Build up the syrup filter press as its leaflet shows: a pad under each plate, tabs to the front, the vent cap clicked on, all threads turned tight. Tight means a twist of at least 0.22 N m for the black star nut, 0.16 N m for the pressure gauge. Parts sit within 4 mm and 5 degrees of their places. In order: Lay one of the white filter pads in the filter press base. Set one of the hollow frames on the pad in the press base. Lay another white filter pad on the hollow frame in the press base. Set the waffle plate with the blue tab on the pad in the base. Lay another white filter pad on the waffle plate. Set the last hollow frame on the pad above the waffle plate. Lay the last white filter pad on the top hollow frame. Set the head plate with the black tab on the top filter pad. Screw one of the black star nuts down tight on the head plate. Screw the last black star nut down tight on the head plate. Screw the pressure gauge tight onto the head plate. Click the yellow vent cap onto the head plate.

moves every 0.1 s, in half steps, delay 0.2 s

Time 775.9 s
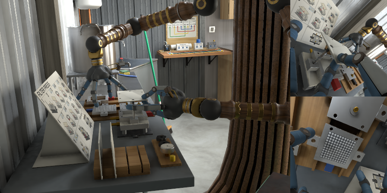C515 R442600626510600497472500404150t500415679i646500658m500585679r354500658e483514719 L496584554414497551502400498000t500509678i615500677m499492678r379500676e661582509

hold
R503512500t500503500m500495500 L503508500t500480487m499528479
R503528500 L503520500
R503534500t500503500 L503524500e494508511
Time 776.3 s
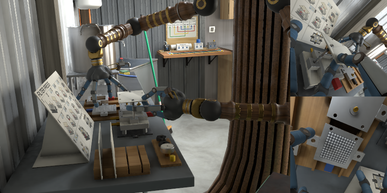C515 R442600626510600498472500404150t500415679i646500658m500585679r354500658e483514719 L497584554414497551502400498000t500509678i615500677m499492678r379500676e661582509

R501532499t500503500 L503524500e493502502
R501532499t500504500i499500501m500492500r501500500 L503532500501502493500e491488477
R503528500t500499500i501500500m500498500r500500499 L503538500501502487500e487480462
R503514500t500504500m500494500 L501538499501500484500e487478459
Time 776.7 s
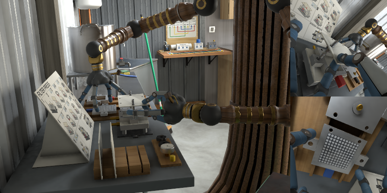C515 R441607626510599497472500404142t500419679i646500658m500580679r354500658e483518718 L497589554414497551502400498000t500509678i615500677m499492678r379500676e661583511

Rt500509500m500495500 L503532500503500486500t500484490m499523485e487480462
Rt500511500 Lt500495497m500508495e490484470
Rt500508500m500495500 L503496500500500497500t500501500m500499500e494490483
Rt500504500i499500501m500492500r495500496 Lt500501500m500499500
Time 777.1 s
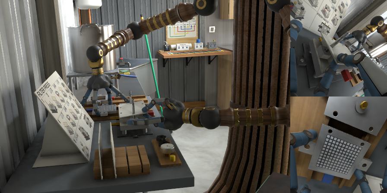C515 R441612626510599498472500404131t500424679i646500657m500574679r359500662e484520717 L496598554415506552491400496000t500509678i615500677m499492678r379500676e659579503

Rt500512498i495500505m500478497r498500499 Lt500501499m500498499
Rt500522497i493500506m500465494r503500502 Lt500502499m500498499
R503498500t500524496i492500507m500464492r508500506 Lt500505500i506500497m500495500r495500497
Rt500526496i490500508m500463492r508500506 Lt500505501i516500491m500493501r486500491
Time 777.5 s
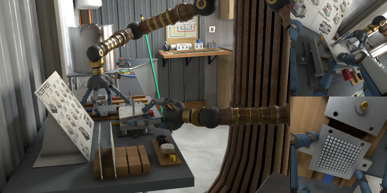C515 R442612626510600498472500404126t500427679i645500658m500572679r358500661e484520717 L497598554415507552490401496002t500511679i615500677m499490678r379500676e659577501

Ri493500505r508500506 Li517500491m501492502r485500491
R503496500i494500504r508500505 Li516500490m501491502r485500490
R503490500i496500503r508500505 Li514500490m501490503r487500490
R503474500i495500503r508500505 Li513500490m501490504
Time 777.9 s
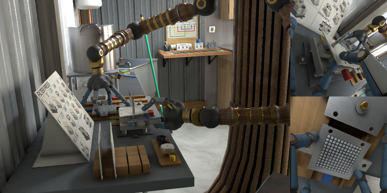C515 R442612626510600498472500404123t500428679i634500668m500571679r366500667e484520717 L497597554415507552490401496008t500516679i628500670m499488676r369500669e659577501

R501458499r508500505 Lm501489505r495500495
R501450499i498500501r508500504e493470504 Lm502488506r496500496
R503452500i497500501 Li502500498m502487506r495500496
R503470500i496500502r505500502 Lm502487506r495500496
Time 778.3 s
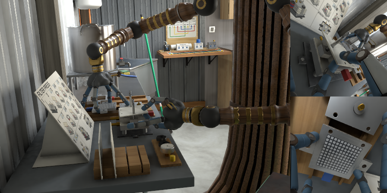C515 R442607626509600498472500404123t500428679i627500672m499571679r374500672e483518718 L497597554415507552490401497010t500517679i644500659m499487676r358500661e659577500

R501488499i495500502r505500502 Lm502487506r495500496
Ri495500503 Lr499500499
Ri495500502 Lm502487506
R503490500i495500502r502500501 L506504500m502487505
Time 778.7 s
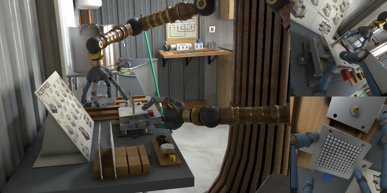C515 R442602626509600498472500404123t500428679i623500674m499571679r381500676e483514719 L497597554415507552490401497012t500517679i645500658m500485678r354500658e659577500

R504470499499496501500 L524504495
R507446496499488501500i497500501 L544502487497500500500m502487505
R517430491499472501500 L555486464487508499500m501493502e538466470
R525426486499456501500 L557472441477518495500m499505498e523430425
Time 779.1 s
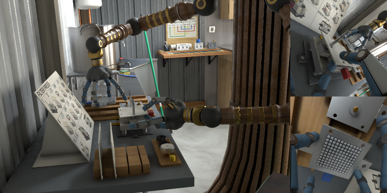C515 R442599626509600497473500404123t500428679i617500676m499571679r384500677e483513719 L499598554415507552489401497018t500517679i646500658m500479681r354500658e661577500

R528434480499448501500 L544460420467526491500m499510496e502412404
R527446476500444500500 L527452409459532491500e481416411
R525456474500442500500 L519450406455534489500m499506498e469420420
R525460474499442501500 L519452406456534488500e461408417
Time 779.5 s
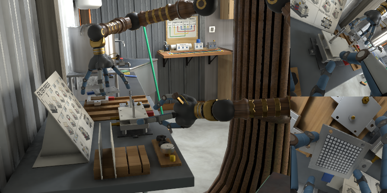C515 R446585623509600499503498400123t500428679i616500677m499571679r385500677e481505719 L510593542422520559486402514020t500517679i646500657m501477681r354500658e667563487

R528462474497444500500 L522450409456534491500
R527462473497444500500e487476476 L522448412456536491500m500501499
R528464469497442503500t500526495m502463492e485476469 L524452412456536491500
R526466464497442503500e485482466 L524454412457538492500
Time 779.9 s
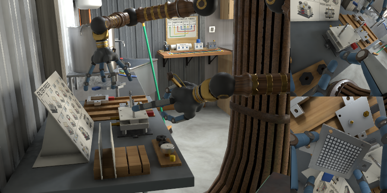C515 R451577617508600502547498412123t500428679i616500677m499571679r385500677e478499715 L515583521441547566487414550014t500517679i646500657m500483679r354500658e661542469

R525468463497444500500e485484466 L527456412459538493500
R524472464497444500500e485482463 L531458413459540493500
R525474463499444501500e485484461 L536460415460542492500
R524474462497444503500e487490459 L540462416460542492500
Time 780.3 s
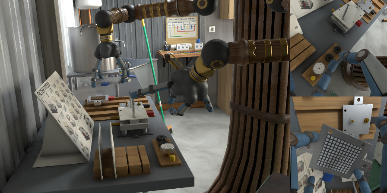C515 R457570609506600503581497441123t500428679i616500677m500571679r385500677e475494709 L521575501463571560501436577013t500517679i646500657m500484679r354500658e652518457

R526478461496444501500e488492458 L546466416462542493500
R526482461497444500500e488490458 L548468416465544493500
R526488461499444501500e488494455 L553474417466546492500
R526490461497444503500e490496459 L556476417466546492500e490436496
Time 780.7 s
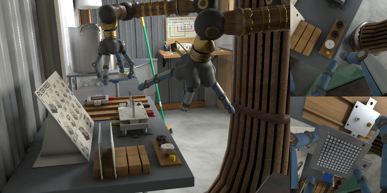C515 R462565600503600503598497482123t500428679i616500677m501571679r385500677e472491701 L530567481483588544525460588013t500517679i646500657m500484679r354500658e647498453

R526490464497442503500e491494461 L558478417466546492500e500438500
R526492467499442501500e491498461 L561482417465546491500e501446501
R529498467499444501500e491500458 L564486417466546489500e506454503
R528500466499444501500e494500460 L564488417466546489500e517454505
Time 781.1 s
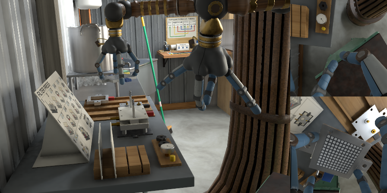C515 R467564590500600503596499527123t500428679i616500677m501571679r385500677e470489693 L543562461500597523554480582013t500517679i646500657m500484679r354500658e648484452

R528502466499444501500e494504460 L564494417465544491500e521458507
R529504467499444501500e494504460 L564498417463544489500e526462508
R529506470499442501500e495504462 L563500416462542488500e527466510
R528510469499442501500e497506460 L560502416460540489500e531470511
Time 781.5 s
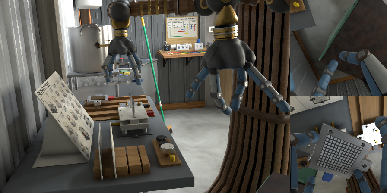C515 R473565582498600503575500566123t500428679i616500677m501571679r385500677e469489685 L557560441510599496579495561013t500517679i646500657m500484679r354500658e653474454

R527518470499446501500e498510462 L558508414459540488500e531476511
R525526474499452501500e498516465 L557516416459538488500e530486510
R518534484499468501500e500520475 L551528422460534489500e530504507
R508536494499486501500 L542536434465528491500e523516503
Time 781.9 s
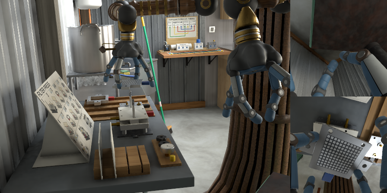C515 R479569574496600501539500592123t500428679i616500677m501571679r385500677e468490677 L570561420513592463594501534014t500517679i646500657m500484679r354500658e662466456

R501524501m499463492 L528542460477518495500e510522498
L511542486490508499500
L503526500
L501508504
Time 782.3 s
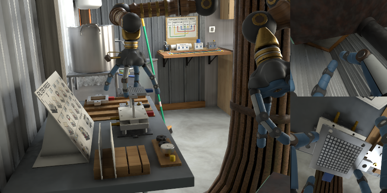C515 R481576571495600501524501597123t500428679i616500677m500571679r385500677e468494674 L579568405509580441599500514014t500517679i646500657m500484679r354500658e667468458

hold
Rm502463492
hold
hold
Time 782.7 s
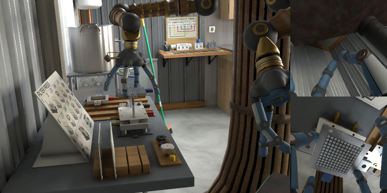C515 R481576572495600500524501597123t500428679i616500677m499571679r385500677e468494674 L579572404508579439599500513014t500517679i646500657m500484679r354500658e668470457

R501496504
R500496506 L499498507
hold
R500494506500498500500
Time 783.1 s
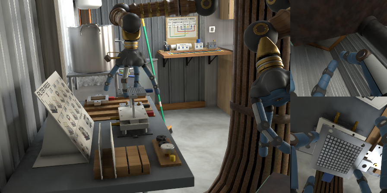C515 R481576572495600500525501597123t500428679i616500677m500571679r385500677e468494674 L579572404508579439599500513014t500517679i646500657m500484679r354500658e668470457

hold
L501496501
R503498503
R503502503501502499500
